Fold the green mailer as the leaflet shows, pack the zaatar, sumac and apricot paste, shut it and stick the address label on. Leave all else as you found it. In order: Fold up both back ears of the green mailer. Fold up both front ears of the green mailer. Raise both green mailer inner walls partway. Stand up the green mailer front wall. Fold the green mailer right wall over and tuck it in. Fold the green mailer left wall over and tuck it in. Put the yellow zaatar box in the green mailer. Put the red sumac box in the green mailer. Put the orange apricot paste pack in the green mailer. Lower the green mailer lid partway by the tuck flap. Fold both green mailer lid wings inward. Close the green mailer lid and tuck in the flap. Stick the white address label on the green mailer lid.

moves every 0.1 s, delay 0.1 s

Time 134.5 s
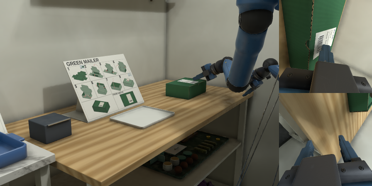C513 R645595658458570557458429556066e708581559 L582584687429549551460413528000e613566578

L500508500
L499501501
L494493504
L488486508
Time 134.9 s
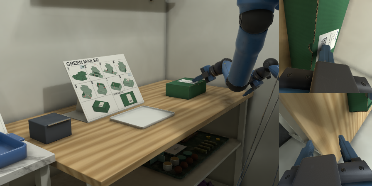C513 R645595658458570557458429556066e708581559 L582586687429550550460413529000e613566579

L484491512
L482501512
L488508508
L496511503
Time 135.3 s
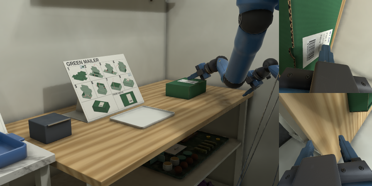C513 R645595658458570557458429556066e708581559 L574584692429550550459413529000e610563583

L500508501
L500501501
L495494504
L489487508
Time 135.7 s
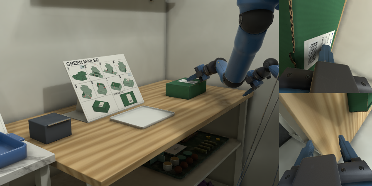C513 R645595658458570557458429556066e708581559 L574586692429550550460413529000e610562583

L483490512
L482501512
L488508508
L496511503
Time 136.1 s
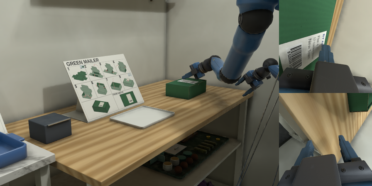C513 R645595658458570557458429556066e708581559 L567584697429550550459413529000e607558588

L500508500
hold
hold
hold
R500500500500500500528 L506490500498500498500
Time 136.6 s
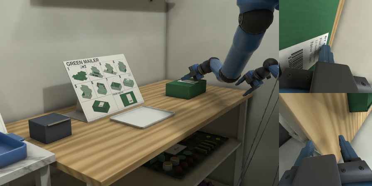C513 R645595658458570557458429556066e708581559 L566586698429549551460413528000e606557588

L514476499498500497540
L526468498497500495540
L536470495495500494540
L541469495495500494540
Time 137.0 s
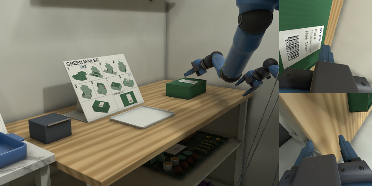C513 R645595658458570557458429556066e708581559 L572578697432554549456416531005e609556589

L541469496495499493540
L540470496495499493540
L538472496496500494540
L523483497497500496532
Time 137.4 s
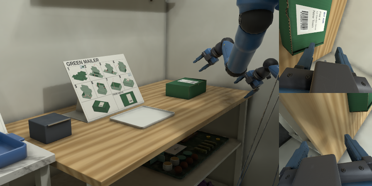C513 R645595658458570557458429556094e708581559 L590564696437564545448423537062e616550594

L507493499
hold
L499500500
hold
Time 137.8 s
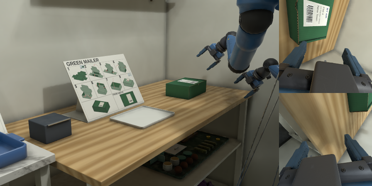C513 R645595658458570557458429556094e708581559 L596560695440567543445426539094e619547596

hold
L490511492503500504460
L480523485506500508460
L475528483507500509460
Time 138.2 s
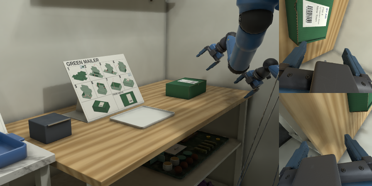C513 R645595658458570557458429556094e708580559 L595562694438565544447424537094e618550594

L476527484506500509500
L480531488505500507500
L485533493504500505500
L491530498
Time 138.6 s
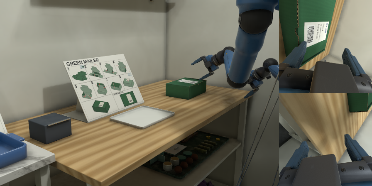C513 R645595658458570557458429556094e708581559 L584575687431553549457415530094e614564581

L495529500499500501460
L495534501498500500460
L493529503498500500460
L494522502498500500460
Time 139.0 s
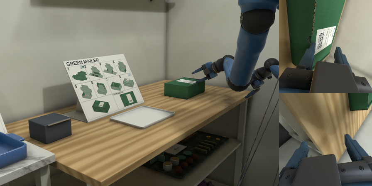C513 R646594657458570557458429556094e708580559 L583582686429549551459413528044e613566579

L496512501499500500479
L498505501
hold
hold
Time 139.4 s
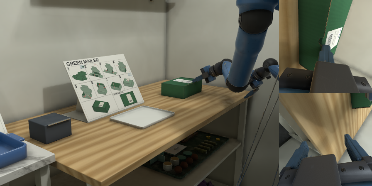C513 R645595658458570557458429556094e708581559 L582587687429549551460413528000e613566578

hold
L495492502
L490484505
L486490509500501499500
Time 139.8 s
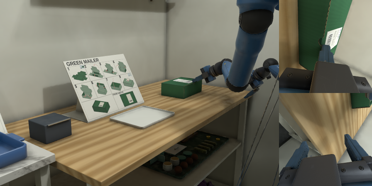C513 R645595658458570557458429556094e708581559 L581586687429550550460413529000e613566579

L484503510500502500500
L489512507
L496514503
L500508501
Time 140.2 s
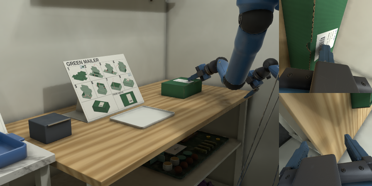C513 R645595658458570557458429556094e708581559 L575586691430550551460413530000e610564581

L500505500499500499500
L495495504
L489486508
L483490513
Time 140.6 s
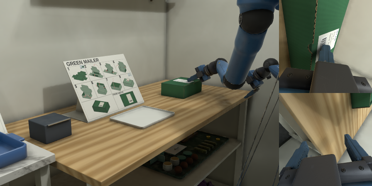C513 R646595657458570557458429556094e708581559 L574586691430550551460413530000e610564582

L482502513
L489510508
L496513503
L499509500
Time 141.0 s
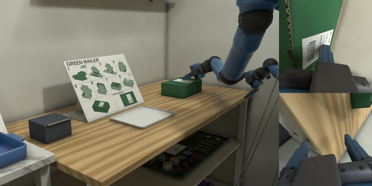C513 R645595658458570557458429556094e708581559 L567586697430550551460414530000e607559587

L499505500
L495496503
L489487508
L483490513
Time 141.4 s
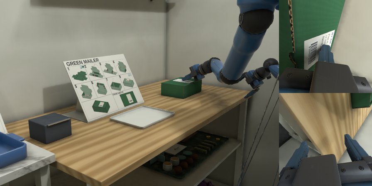C513 R646595657458570557458429556094e708581559 L567586697430550551460413530000e606559587

L482501513
L488510508
L496513503
L500509500
